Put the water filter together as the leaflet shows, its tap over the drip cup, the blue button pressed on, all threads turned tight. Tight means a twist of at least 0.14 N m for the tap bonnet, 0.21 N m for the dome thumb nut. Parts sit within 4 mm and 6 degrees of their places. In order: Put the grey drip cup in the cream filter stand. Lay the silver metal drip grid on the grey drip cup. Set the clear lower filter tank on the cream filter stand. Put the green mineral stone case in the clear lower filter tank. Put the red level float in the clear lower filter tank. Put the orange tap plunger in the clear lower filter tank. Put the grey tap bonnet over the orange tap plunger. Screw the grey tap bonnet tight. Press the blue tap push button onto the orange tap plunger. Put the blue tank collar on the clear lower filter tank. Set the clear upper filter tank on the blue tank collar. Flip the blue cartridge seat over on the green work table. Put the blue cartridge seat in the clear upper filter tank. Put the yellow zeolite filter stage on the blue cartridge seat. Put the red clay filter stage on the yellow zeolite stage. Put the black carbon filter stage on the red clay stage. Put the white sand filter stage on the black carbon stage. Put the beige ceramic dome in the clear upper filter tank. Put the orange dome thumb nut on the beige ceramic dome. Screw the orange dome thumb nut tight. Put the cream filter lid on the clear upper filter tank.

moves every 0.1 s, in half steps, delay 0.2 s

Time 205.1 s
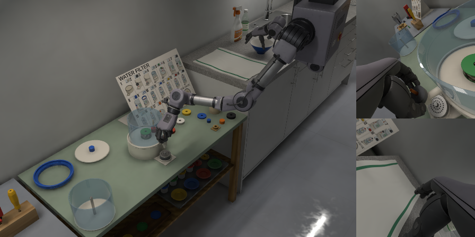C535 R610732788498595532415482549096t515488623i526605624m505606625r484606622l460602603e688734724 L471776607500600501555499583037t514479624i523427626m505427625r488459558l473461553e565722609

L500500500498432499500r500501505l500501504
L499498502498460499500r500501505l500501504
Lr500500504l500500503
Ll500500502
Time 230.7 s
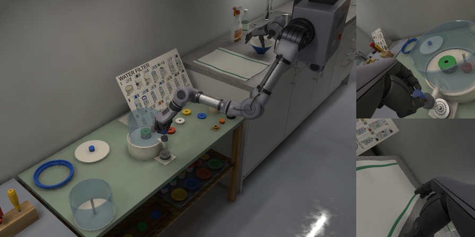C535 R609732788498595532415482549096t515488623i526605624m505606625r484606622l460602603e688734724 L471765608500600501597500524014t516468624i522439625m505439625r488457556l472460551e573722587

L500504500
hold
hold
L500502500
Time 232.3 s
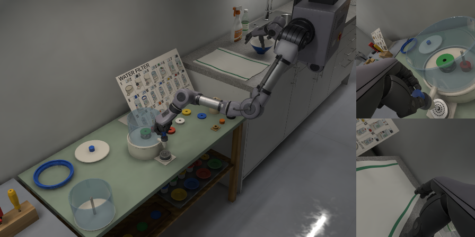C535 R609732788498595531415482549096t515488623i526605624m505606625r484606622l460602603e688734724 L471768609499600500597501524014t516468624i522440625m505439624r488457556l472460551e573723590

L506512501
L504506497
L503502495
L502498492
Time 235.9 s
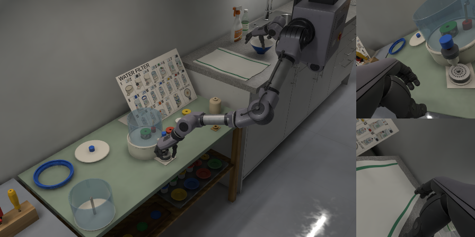C535 R609732788498595531415482549096t515488623i526605624m505606625r484606622l460602603e688734724 L476781576502600500599498485039t515480625i523426625m505426625r489460566l473462560e577709561

L502510496
hold
hold
hold
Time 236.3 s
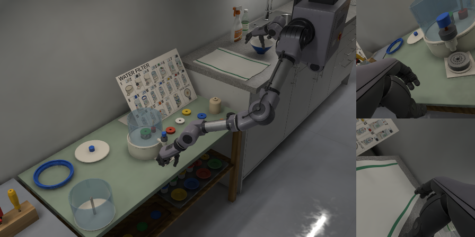C535 R609732788498595532415482549096t515488623i526605624m505606625r484606622l460602603e688734724 L478788572500600501598500480039t515480625i523426625m505426625r489460566l473462560e577710562

B502504499
B505511496
B509520493
B513528491
B516536489
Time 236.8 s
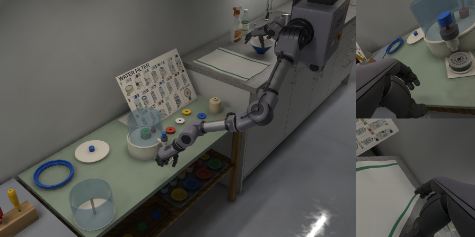C535 R608732787498595532415482549096t515488623i526605624m505606625r484606622l460602603e687734723 L475788572500600500598500480039t515480625i523426625m505426625r489460566l473462560e575710561

B519542486
B523549484
B526553482
B527558481
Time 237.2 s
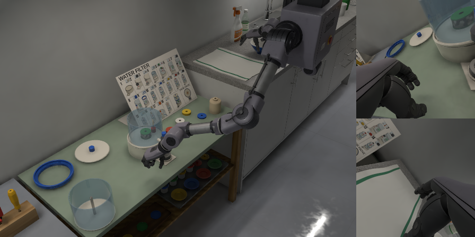C535 R598732779499595532417482552096t515488623i526605624m505606625r484606622l460602603e676734714 L458788569500600500597500476039t515480625i523426625m505426625r489460566l473462560e560710556

B529561480
B531565478
B531566478
B531567478
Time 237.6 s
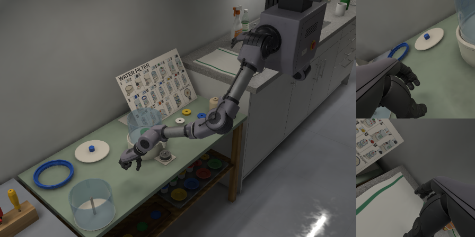C535 R582732769501595532420482557096t515488623i526605624m505606625r484606622l460602603e657734699 L430788566500600500596500471039t515480625i523426625m505426625r489460566l473462560e532710548

B532567478
B531564479
B530562479
B528558480
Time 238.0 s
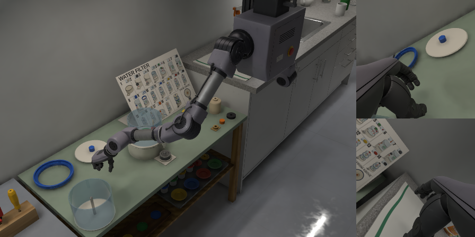C535 R563732757503595531424482562096t515488623i526605624m505606625r484606622l460602603e634734684 L398788565500600500594500465039t515480625i523426625m505426625r489460566l473462560e499710541

B525554482
B522549484
L502502501 B520543486
B517536488
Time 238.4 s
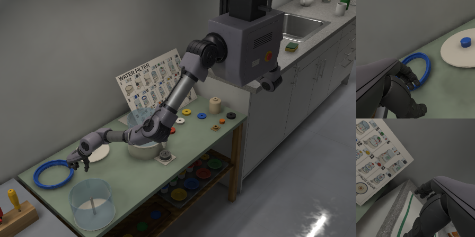C535 R546732749504595531427481566096t515488623i526605624m505606625r484606622l460602603e612734671 L371788566500600500592500460039t515480625i523426625m505426625r489460566l473462560e470710536

B513528491
B509520493
B506512496
hold
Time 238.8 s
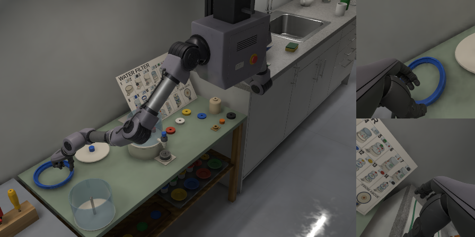C535 R536732745505595531429482568096t515488623i526605624m505606625r484606622l460602603e598734664 L355788568500600500590500457039t515480625i523426625m505426625r489460566l473462560e451710534

hold
hold
hold
hold
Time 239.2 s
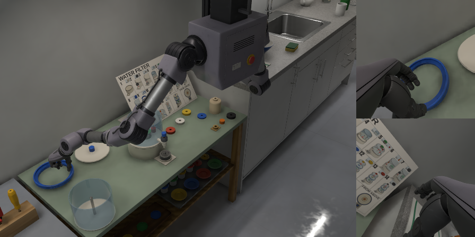C535 R535732744506595531430482569096t515488623i526605624m505606625r484606622l460602603e595734662 L353788568500600500590500457039t515480625i523426625m505426625r489460566l473462560e447710534

hold
hold
L503524499
L504546500500498500500
L505552503
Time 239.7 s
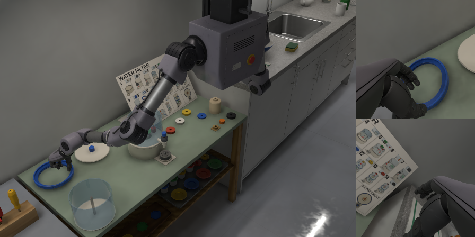C535 R535732744506595531430482569096t515488623i526605624m505606625r484606622l460602603e595734663 L353788568500600500590500457039t515480625i523426625m505426625r489460566l473462560e447710534

L501540503500502500500
L498522499
L498508499
hold
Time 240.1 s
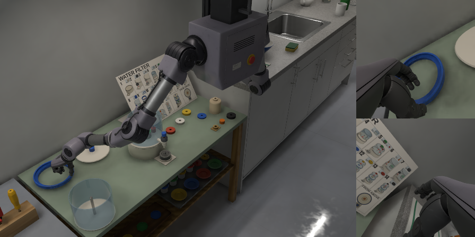C535 R535732744506595531430482569096t515488623i526605624m505606625r484606622l460602603e595734662 L354797568501600501590500457039t515480625i523426625m505426625r489460566l473462560e447714540

hold
L498520499t500497500i500502500m500501500
L498540499t500494500i500505500m500505500
L501546503t500494500
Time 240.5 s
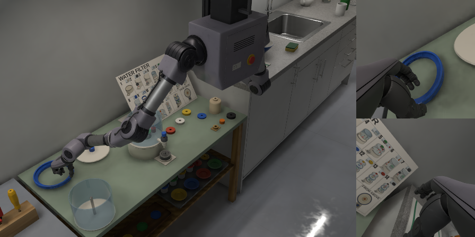C535 R535732744506595531430482569096t515488623i526605624m505606625r484606622l460602603e595734663 L354798568500600500590500456039t515480625i523426625m505426625r489460566l473462560e447715541

L502536501t500494500i500505500m500505500
L501520498t500495500i500505500m500505500
Lt500495500i500505500m500505500
Lt500495500i500505500m500505500
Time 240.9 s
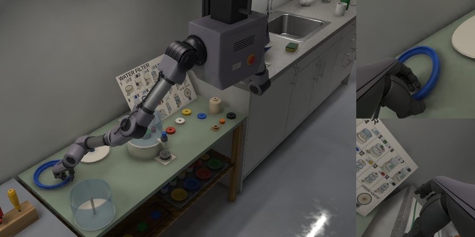C535 R535732744506595531430482569096t515488623i526605624m505606625r484606622l460602603e595734662 L354806568501600501590500456027t515474625i522431625m505431625r489460566l473462560e444716550

Lt500495500i500505500m500505500
Lt500495500i499505500m500505500
Lt501492498i500504499m500503499
Lt502477491i499510496m500509495r500499498l500500498
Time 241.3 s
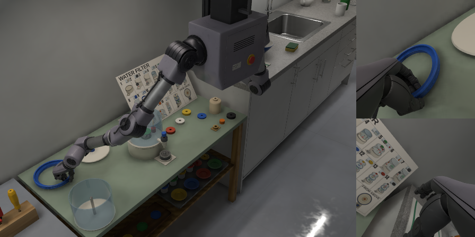C535 R535732744506595531430482569096t515488623i526605624m505606625r484606622l460602603e595734663 L354807568500600500590500456017t515469625i522437626m505437626r489460566l473462560e444716551

L500502500t504464483i499516493m500515492r500500497
Lt505462481i498519492m500518491r500500497l500500497
Lt505463481i498520492m500519491r500500497
Lr500500497l500500498
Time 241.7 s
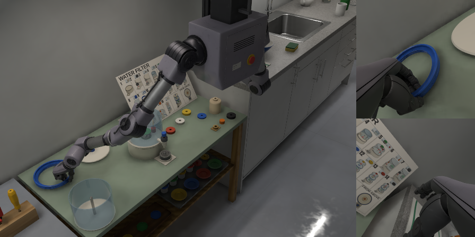C535 R535732744506595531430482569096t515488623i526605624m505606625r484606622l460602603e595734663 L354807568500600500590500456013t515466624i522438625m505438625r489460563l473462558e444716551

Lr500500497l500500498
L500496500r500500497l500500498
L500480500
L502460505497502501500r500499498l500499498
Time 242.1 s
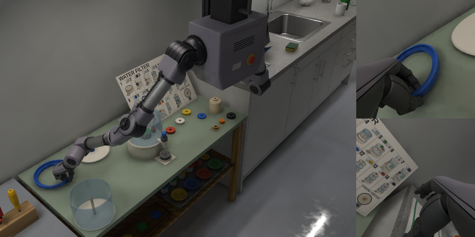C535 R535732744506595531430482569096t515488623i526605624m505606625r484606622l460602603e595734663 L354807568500600501590500456013t514466624i522438625m505438625r489460560l473462555e444716551

L512446521497508501500
L524442546496514500500
L541436565498518499500t506465482m500520490r500499498l500499498
L552434575500516500500
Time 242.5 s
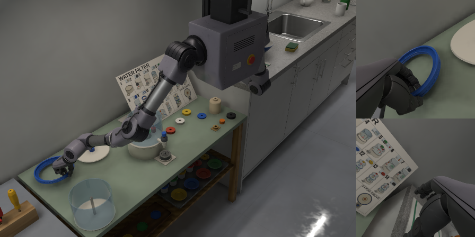C535 R535732744506595531430482569096t515488623i526605624m505606625r484606622l460602603e595734663 L355799571500600499588499453013t514465624i522438625m505437626r488459558l473461553e447716544

L560434577503512499500
L562440573504506497500
L559444565
L555450552504500500500
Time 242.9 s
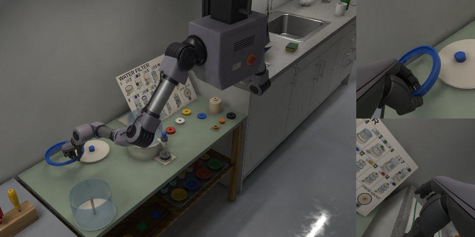C535 R535732744506595531430482569096t515488623i526605624m505606625r484606622l460602603e595734663 L366785586500600498583499445013t514465624i522438625m505437626r488458556l472461551e453715534

L546460538
L533472523502498501500
L518484513
hold
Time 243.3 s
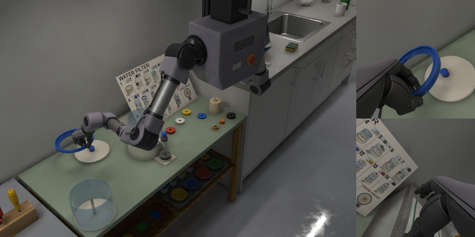C535 R535732744506595531430482569096t515488623i526605624m505606625r484606622l460602603e595734663 L377776595500600500583500445013t514465624i522438625m505437626r488458556l472461551e458714529

Lt507465482i498521491r500499500l500499499
hold
B499499500
B493497500
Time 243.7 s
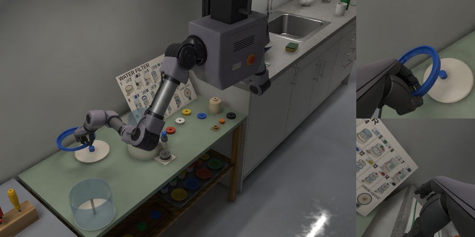C535 R535732744506595531430482569096t515488623i526605624m505606625r484606622l460602603e595734663 L378775596500600500584500446013t515465624i522438625m505437625r488458556l472460551e459714528

B481493500
B467489500
B454485500
B445482500
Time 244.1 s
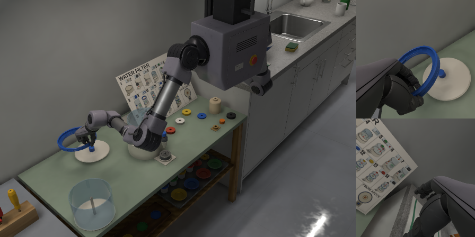C535 R539732742505595531430481569096t515488623i526605624m505606625r484606622l460602603e598734661 L382774595500600500584500445013t515465624i522438625m505437625r488457556l472460550e461714527

L503502499 B440480499
B440479499
B442480500
B450483500
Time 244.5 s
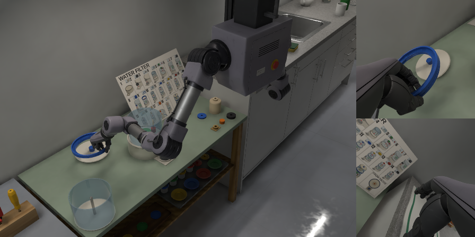C535 R560732730506595531430482569096t515488623i526605624m505606625r484606622l460602603e617734650 L403775582500600500584500445013t515465624i522438625m505437625r488457556l472460550e480714516

B461487500
B473491500
B487496500
hold
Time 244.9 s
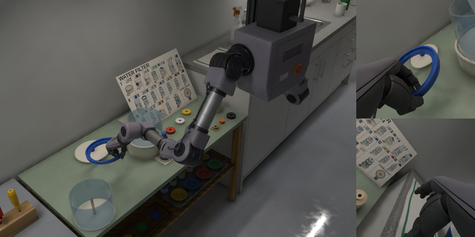C535 R578732719506595531430482569096t515488623i526605624m505606625r484606622l460602603e637734639 L422775572500600500584500445013t515465624i522438625m505437625r488457556l472460550e500715505

hold
hold
hold
hold
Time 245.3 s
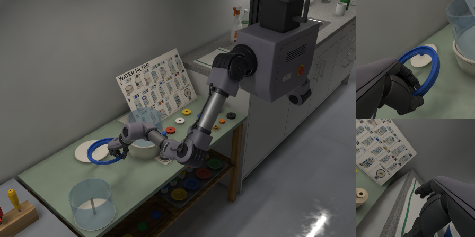C535 R579732719505595531430481569096t515488623i526605624m505606625r484606622l460602603e640734637 L422775572500600500584500445013t515465624i522438625m505437625r488457556l472460550e503715503

hold
L505464512498496504500m500520489
L515428523497490505500
L524402541499484511500
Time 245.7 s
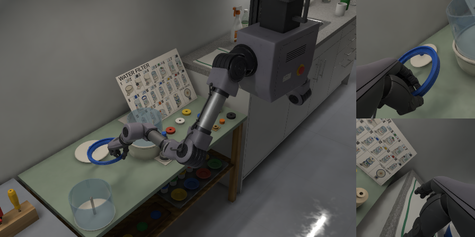C535 R579732719506595531430482569096t515488623i526605624m505606625r484606622l460602603e639734637 L423775571500600500584500446013t515465624i522438625m505437625r488457556l472460550e503715503

L532402552504484511500
L544418564513496506500
L553438569516512499500
L569462577514526494500
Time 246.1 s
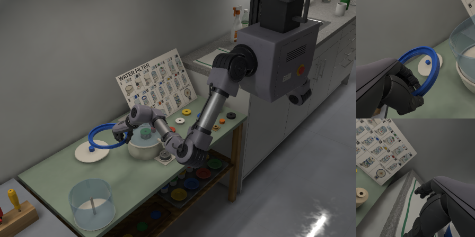C535 R580732719506595531430482569096t515488623i526605624m505606625r484606622l460602603e639734637 L428755581493600501589506454013t515465624i522438625m505438625r488457556l472460550e503715503

L582482581510532494500
L589498587503528499500
L591506587496522504500
L582512583
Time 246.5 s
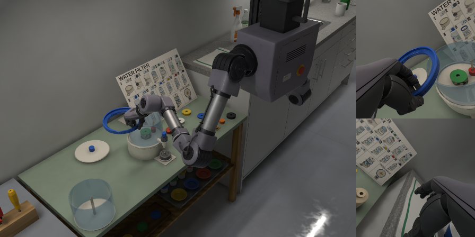C535 R579732719506595531430482569096t515488623i526605624m505606625r484606622l460602603e639734637 L443748596497599510579508440013t515465624i522438625m505438625r488457556l472460550e509722510

L569514572496504504500
L550514552495500502500
L534514535496498500500
L515508519
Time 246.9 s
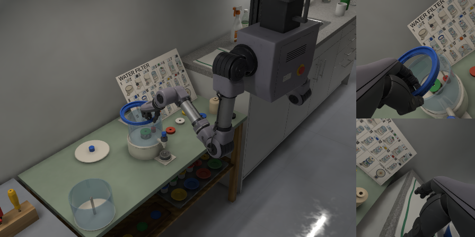C535 R580732719506595531430482569096t515488623i526605624m505606625r484606622l460602603e639734637 L459751612494600507575509434013t515465624i522438625m505438625r488457556l472460550e534736542

L505504507
hold
hold
L500508500501500498500
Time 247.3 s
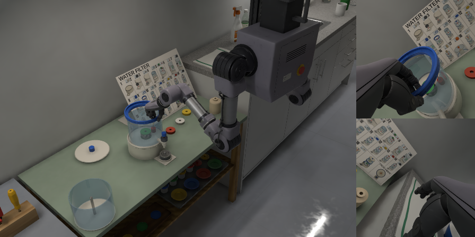C535 R580732719506595531430482569096t515488623i526605624m505606625r484606622l460602603e639734637 L462752616494600505575508435013t515465624i522438625m505438625r488457556l472460550e542737552

L502514501
L502518501501500498500
L502518501
L500518500
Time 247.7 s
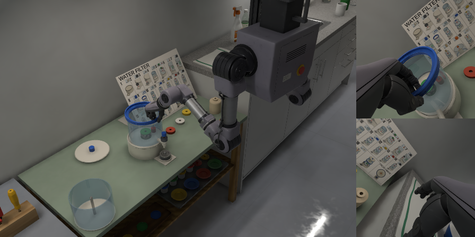C535 R580732719506595531430482569096t515488623i526605624m505606625r484606622l460602603e639734637 L463754616495600505575507435013t515465624i522438625m505438625r488457556l472460550e542737552

L500516500
hold
Lt505465483
L500500500
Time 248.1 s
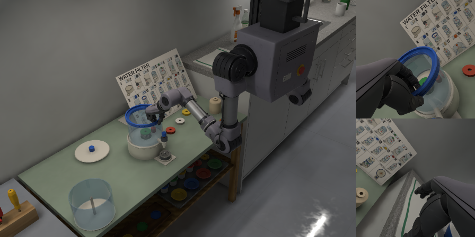C535 R580732719506595531430482569096t515488623i526605624m505606625r484606622l460602603e639734637 L463758616496600505575507435013t515465624i522438625m505438625r488457556l472460550e543737550

hold
Lt503473489i499516494m500515493
Lt501490497i500506498m500505498
L500498500t500501500i500499500m500499500
hold
L500498500i500499500
L500494500t500500499m500500499
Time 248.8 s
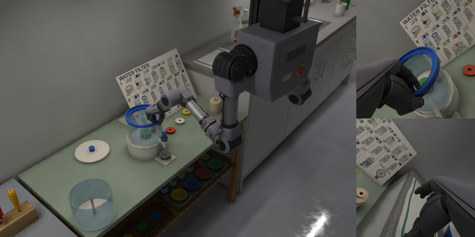C535 R580732719506595531430482569096t515488623i526605624m505606625r484606622l460602603e639734637 L463758616496600505575507435016t515467624i522436626m505436625r488457556l472460550e543737550

L500490500t500502500i500498500m500498500
L500474500t500508500i501494500m500493500r500501503l500501503
L498460499t500510500i501492500m500491500r500501505l501502505
L490458488498500499500t500507500i500495500m500495500r500501505l501503506
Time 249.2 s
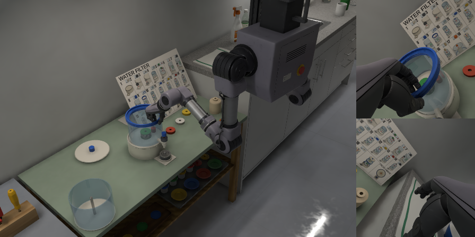C535 R580732719506595531430482569096t515488623i526605624m505606625r484606622l460602603e639734637 L463756616496600506575507435020t515469624i522435626m505435625r488457556l472460550e543737551

L480464472496502498500i500499500m500499500r500501506l500502505
L457468443491508500500m500502500r500501505l500500504
L439476416486512502500t500499500r500501504
L425490400482512500500t500499500
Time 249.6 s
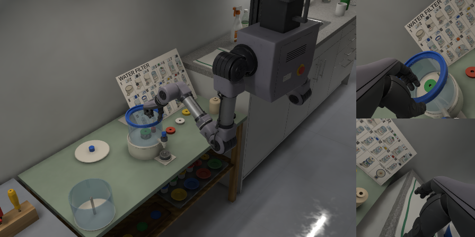C535 R580732719506595531430482569096t515488623i526605624m505606625r484606622l460602603e640734637 L460748612496600504575506434034t515477624i523429626m505428625r489459563l473463557e537737549

L420506400483508498500l500500501
L419522406488504496500
L418532410493500496500
L415538406494496495500
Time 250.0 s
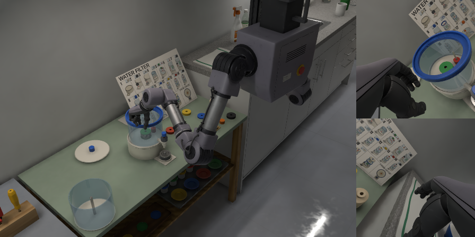C535 R579732719505595531430482569096t515488623i526605624m505606625r484606622l460602603e640734637 L445747592496600493570497428032t515477624i523429626m505430625r489460565l473462559e510726518

L417538407496494494500
L418536404496494494500
L421532403496494494500
L424532397499492493500
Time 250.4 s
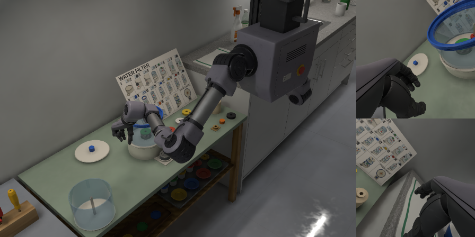C535 R580732719505595531430482569096t515488623i526605624m505606625r484606622l460602603e640734637 L428755573501599489571491430032t515477624i523429626m505430625r489460566l473462560e493700496

L429528395501490494500
L436528390502490496500
L441528390504488497500
L446530384509486500500
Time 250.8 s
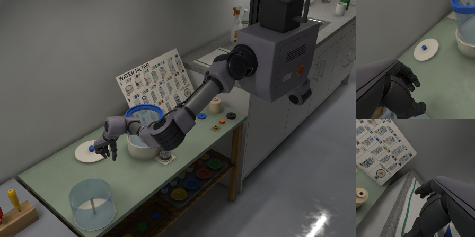C535 R579732719505595531430482569096t515488623i526605624m505606625r484606622l460602603e640734637 L413761552507599488575487435032t515477624i523429626m505430625r489460566l473462560e484681490

L452526385513484506500
L461524394511482510500
L467522405508482511500
L479524434506488510500
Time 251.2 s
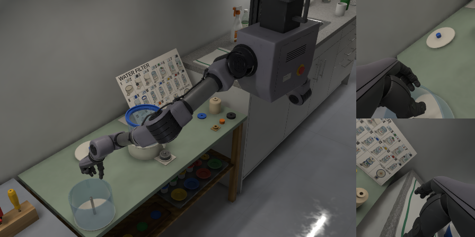C535 R580732719505595531430482569096t515488623i526605624m505606625r484606622l460602603e640734637 L402767529506600496581493442032t515477624i523429626m505430625r489460566l473462560e481673489

L488526456503492508500
L494536477
L497540492
L501528503
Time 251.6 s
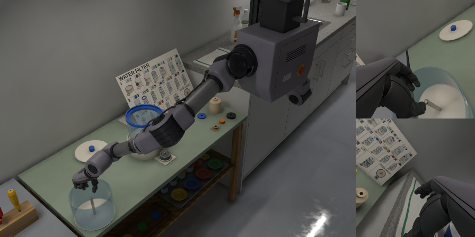C535 R580732719506595531430482569096t515488623i526605624m505606625r484606622l460602603e640734637 L397772516500600500586500449032t515477624i523429626m505430625r489460566l473462560e483677488

L501512503
hold
hold
L498526499t500499500i500503500m500502500
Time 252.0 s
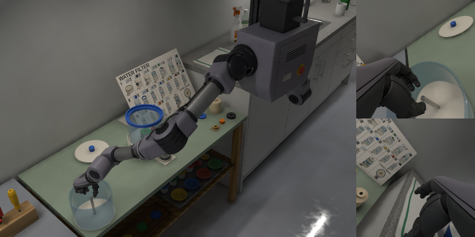C535 R580732719506595531430482569096t515488623i526605624m505606625r484606622l460602603e639734637 L397777516500600500586500449032t515477624i523429626m505430625r489460566l473462560e486686490

L499552497t500495500i499506500m500505500
L502568501i499506500
L502566501t500496500i499506500m500505500
L499554502t500496500i499506500m500505500
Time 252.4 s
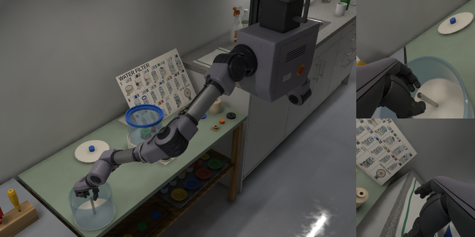C535 R580732719506595531430482569096t515488623i526605624m505606625r484606622l460602603e639734637 L397783516500600500586500449026t515474624i522433626m505433625r489460566l473462560e487692494

L499538502t500496500i499506500m500505500
L500522500t500496500i499507499m500505500
Lt500496500i499507499m500505500
Lt500496500i499506500m500505500
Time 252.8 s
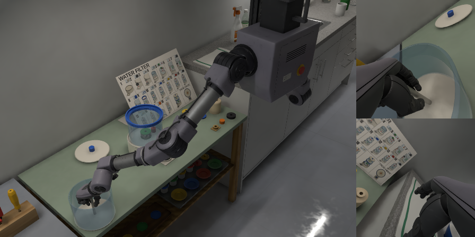C535 R580732719506595531430482569096t515488623i526605624m505606625r484606622l460602603e639734637 L397794516500600500586500449014t515469624i522440626m505439625r489460566l473462560e486702504

Lt500496500i500501500m500505500
Lt500498500i500499500m500505500
Lt500501500m500505500
Lt500494498i500506498m500502498
